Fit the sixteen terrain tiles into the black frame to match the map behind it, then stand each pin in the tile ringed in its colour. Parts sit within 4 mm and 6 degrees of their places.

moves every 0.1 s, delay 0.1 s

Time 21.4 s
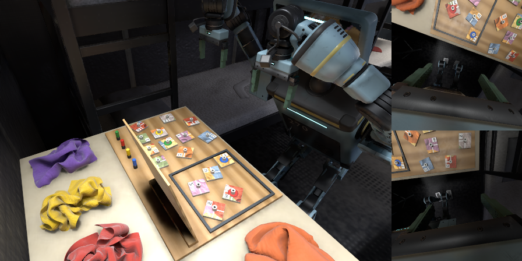C538 R516598485499600499438500578110e544570551 L556595412499600500437500578110e612577374

hold
R500498500 L500498500
R501494500e501494500 L501494501e501494501
R501489501e502488501 L501489501e502488502
R501484501e503483501 L501484500e503483503
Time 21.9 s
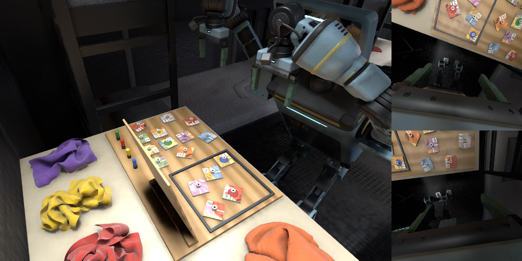C538 R516596485499600499438500578110e544569551 L556593412499600500437500578110e612576375

R500480500e504480500 L500480500e503481504
R500476500e504477498 L500475500e502479506
R500475500e504477498 L500475500e502478506
R500476500e503478499 L500477500499500501500e503478505
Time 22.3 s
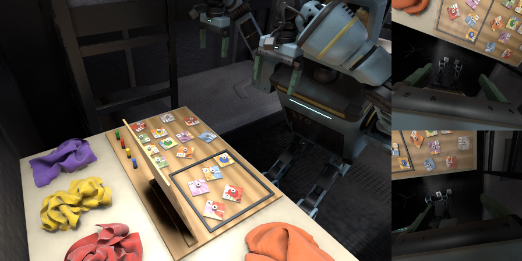C538 R516586485499600499438500578110e546560551 L557583413499600500437499578110e614568377

R500479500499500501500e503479500 L500479500e503479504
R500480500e503480500 L500480500500500500500e503479504
R500481500500500500500e502480499 L500481500e502480504
R500480500e501480499 L500480500e502481504
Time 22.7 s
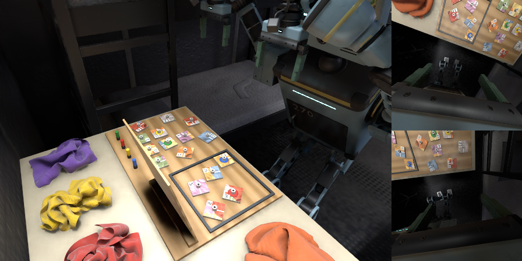C538 R516575485499600499438500578110e547548550 L557572413499600499437500578110e615556379

R500481500e502480499 L500481500e502481503
R500480500e502480499 L500480500e502480504
R500481500e502480500 L500480500e502480503
R500480500e502479500 L500480500e502479503
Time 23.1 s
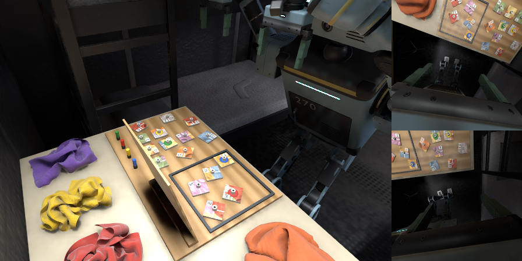C538 R516566485499600499438500578110e548539550 L557563413499600499437500578110e616547381

R500479500e503478500 L500480500e503479503
R500478500e503478499 L500478500e502479504
R501479500e503478500 L500478500e502479504
R501480500e503478501 L501480501e502479503
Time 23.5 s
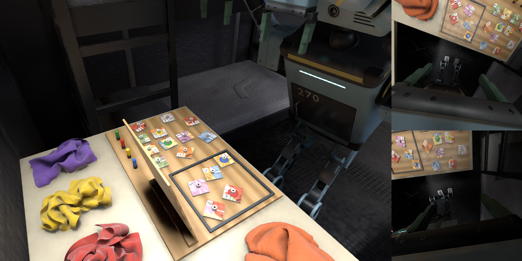C538 R516557485499600499438500578110e549529550 L557554413499600499437500578110e617537383

R500479500e503477500 L500480501e503479503
R499479500e503477500 L500479500e502479504
R499481499e502477500 L500481499e502480504
R499485499e502478501 L499485499e502482502
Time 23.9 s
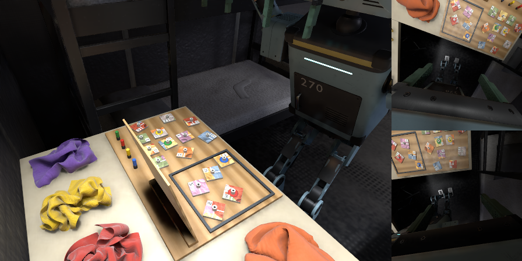C538 R516548485499600499438500578110e551518550 L557545413499600499437500578110e618528385

R499491499e501481501 L498491499e502485501
R498497499e499489500 L498497499e501492500
R498501499501500499500 L498501499501500499500
hold
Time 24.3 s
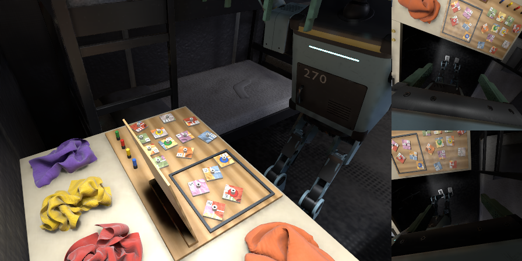C538 R516546485499600499438500578110e551513550 L556543412499600500437500578110e619524385

hold
hold
hold
B503500499
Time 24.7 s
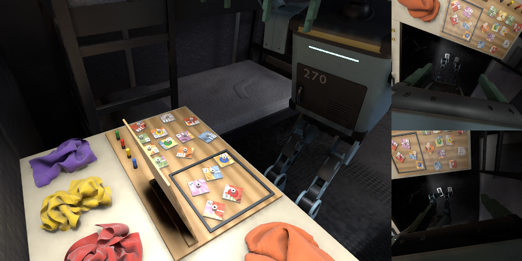C538 R516546485500600500438500578110e550513549 L556543412500600500437500578110e618525385

B512502496
L499500499 B526504492
R497500497500500500500 L497501496500500500500 B540506488
R496501495 B550507486
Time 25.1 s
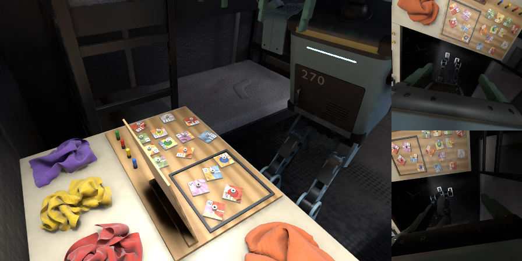C538 R510545481499600499439500579110e545513544 L549542407499600500439500579110e609525378

B556507484
B558507483
B555507483
B549507485
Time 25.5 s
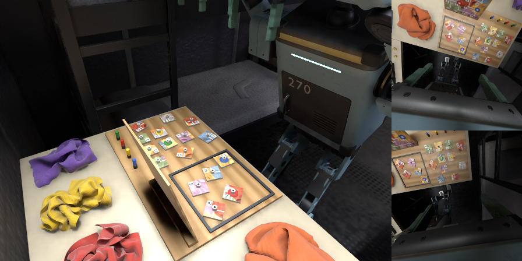C538 R491546468499600500443500582110e531513531 L526543393500600500443500582110e586525362

B539506488
B527504491
B513501496
hold
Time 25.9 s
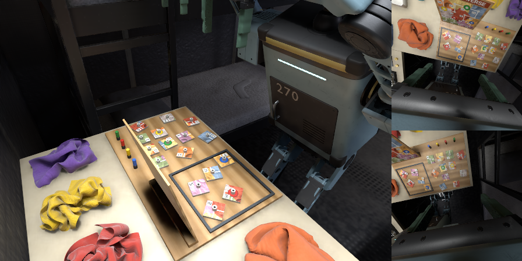C538 R481546462500600500446500584110e523513524 L514543386500600500445500584110e574525354

L504498504
hold
hold
hold
